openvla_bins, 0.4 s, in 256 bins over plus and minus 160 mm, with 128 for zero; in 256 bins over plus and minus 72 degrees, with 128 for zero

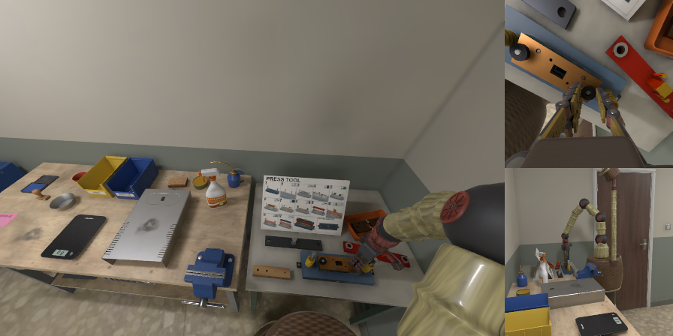R 448 398 767, 1 74 68, 87 -33 35, 27. Base. Camera 1753, 0 -73 -68

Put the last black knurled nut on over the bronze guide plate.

128 128 128 129 189 185 31 128 128 128
